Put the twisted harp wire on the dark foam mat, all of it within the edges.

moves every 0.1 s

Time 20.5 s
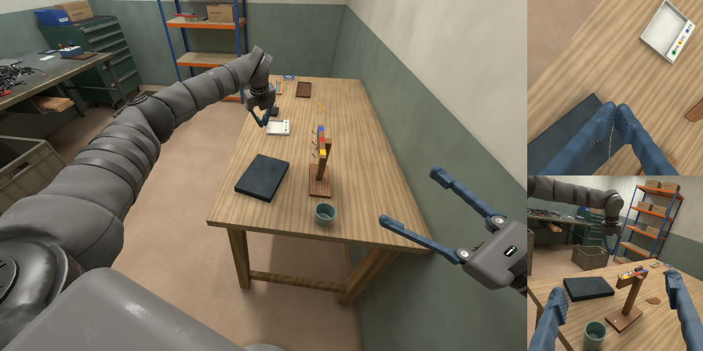C545 R569581319448507585575456549124e595637207 L499613437506594535593482532000e439560352

hold
hold
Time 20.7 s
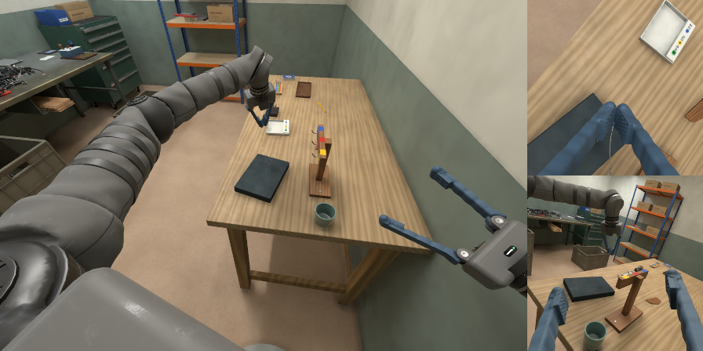C545 R569581319448507585575456549124e595637206 L499613437506594535593482532000e439560352

hold
hold
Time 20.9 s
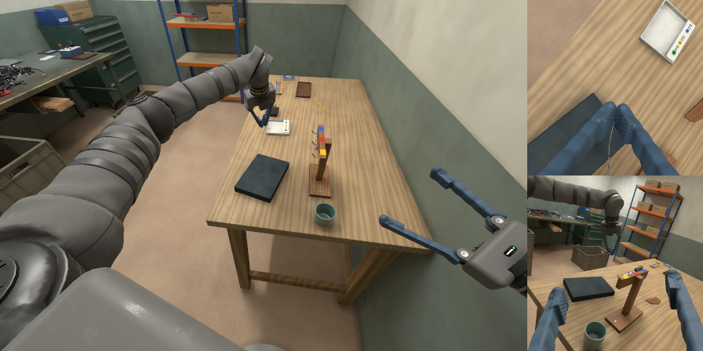C545 R569581319448507585575456549124e595637207 L499613437506594535593482532000e439560352

hold
hold
